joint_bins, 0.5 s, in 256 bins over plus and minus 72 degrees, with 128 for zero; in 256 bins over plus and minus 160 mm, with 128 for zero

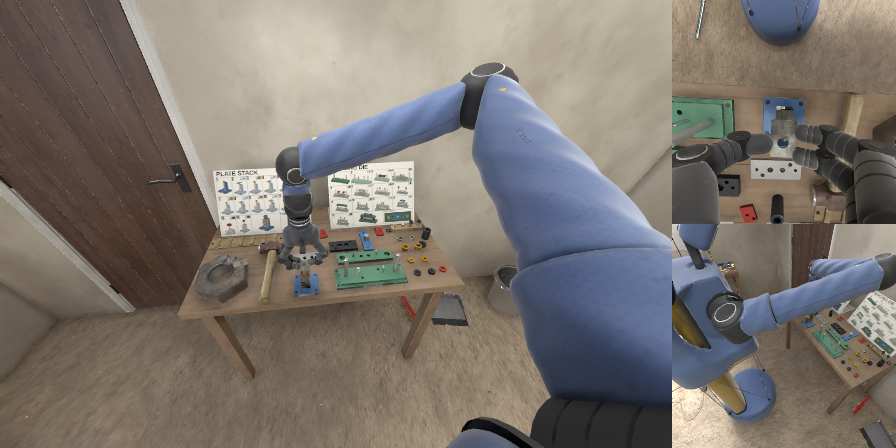R joints 107 26 -112 115 -69 8 96, 663 -42 921, 0 3 -100, 13 99 3, 23, tips 0 -25 159, 15 21 160, -15 21 160. Torso joints 671. Base. Head -14 38. Camera 141 -25 1499, 76 -19 -62, -24 -97 0

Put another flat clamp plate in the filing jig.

128 128 128 128 128 128 128 14 128 128 128 128 128 128 128 128 128 128 128 128 128 128 128
